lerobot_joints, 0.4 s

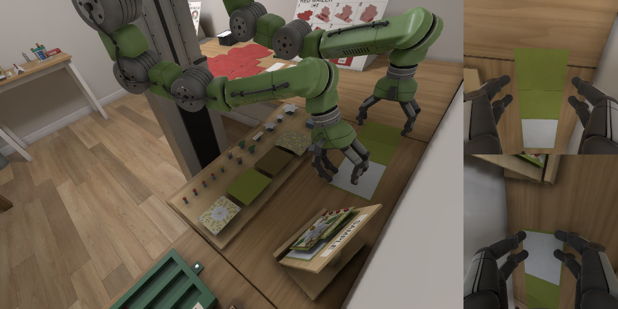R joints -24 -2 62 42 139 96 -11, 608 -18 850, 41 -3 -91, -91 -10 -40, 44, tips 18 -30 146, 18 30 146, -18 30 146, -18 -30 146. L joints 4 20 42 41 47 -129 -133, 610 229 851, 0 -1 -100, 100 8 0, 98, tips 18 57 147, 18 -57 147, -18 -57 146, -18 57 147. Torso joints 690. Base. Camera 731 -429 1312, -60 43 -67, 70 69 -18
{"right_j1.pos": -23.9, "right_j2.pos": -2.3, "right_j3.pos": 62.0, "right_j4.pos": 41.8, "right_j5.pos": 139.4, "right_j6.pos": 96.1, "right_j7.pos": -10.5, "right_grip.pos": 35, "right_thumb_x.pos": 18.4, "right_thumb_y.pos": -30.4, "right_thumb_z.pos": 146.3, "right_index_x.pos": 18.4, "right_index_y.pos": 29.9, "right_index_z.pos": 146.3, "right_middle_x.pos": -18.4, "right_middle_y.pos": 29.8, "right_middle_z.pos": 146.1, "right_ring_x.pos": -18.4, "right_ring_y.pos": -29.9, "right_ring_z.pos": 146.3, "left_j1.pos": 3.5, "left_j2.pos": 19.7, "left_j3.pos": 42.3, "left_j4.pos": 41.1, "left_j5.pos": 46.6, "left_j6.pos": -128.9, "left_j7.pos": -132.6, "left_grip.pos": 78, "left_thumb_x.pos": 18.4, "left_thumb_y.pos": 57.1, "left_thumb_z.pos": 146.8, "left_index_x.pos": 18.4, "left_index_y.pos": -56.9, "left_index_z.pos": 146.7, "left_middle_x.pos": -18.4, "left_middle_y.pos": -57.0, "left_middle_z.pos": 146.5, "left_ring_x.pos": -18.4, "left_ring_y.pos": 57.0, "left_ring_z.pos": 146.5, "t1.pos": 689.8, "forward.pos": 0.0, "left.pos": 0.0, "turn_left.pos": 0.0}

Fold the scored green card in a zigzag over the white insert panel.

{"right_j1.pos": -23.9, "right_j2.pos": -2.4, "right_j3.pos": 62.2, "right_j4.pos": 42.0, "right_j5.pos": 139.4, "right_j6.pos": 96.1, "right_j7.pos": -10.5, "right_grip.pos": 36, "right_thumb_x.pos": 18.4, "right_thumb_y.pos": -31.0, "right_thumb_z.pos": 146.3, "right_index_x.pos": 18.4, "right_index_y.pos": 30.2, "right_index_z.pos": 146.3, "right_middle_x.pos": -18.4, "right_middle_y.pos": 30.1, "right_middle_z.pos": 146.1, "right_ring_x.pos": -18.4, "right_ring_y.pos": -30.2, "right_ring_z.pos": 146.3, "left_j1.pos": 7.8, "left_j2.pos": 20.1, "left_j3.pos": 42.2, "left_j4.pos": 41.2, "left_j5.pos": 47.0, "left_j6.pos": -130.0, "left_j7.pos": -136.2, "left_grip.pos": 78, "left_thumb_x.pos": 18.4, "left_thumb_y.pos": 57.3, "left_thumb_z.pos": 146.7, "left_index_x.pos": 18.4, "left_index_y.pos": -57.3, "left_index_z.pos": 146.7, "left_middle_x.pos": -18.4, "left_middle_y.pos": -57.8, "left_middle_z.pos": 147.0, "left_ring_x.pos": -18.4, "left_ring_y.pos": 57.9, "left_ring_z.pos": 146.9, "t1.pos": 689.1, "forward.pos": 0.2, "left.pos": 0.2, "turn_left.pos": 0.0}
